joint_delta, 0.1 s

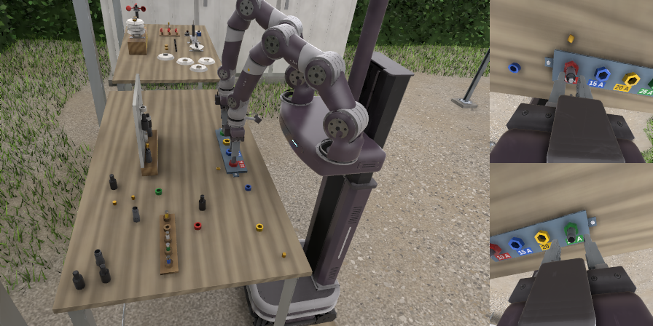R joints 33 27 27 116 1 10 -29, 317 -353 91, 0 0 -100, -8 -100 0, 47. L joints -50 38 24 95 0 23 50, 318 -113 80, 0 0 -100, 0 -100 0, 25. Torso joints 806. Base. Camera 563 940 815, -22 -78 -59, -97 21 8

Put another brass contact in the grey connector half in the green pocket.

R500500500501500500500500 L500486497508500508500500 B500500500
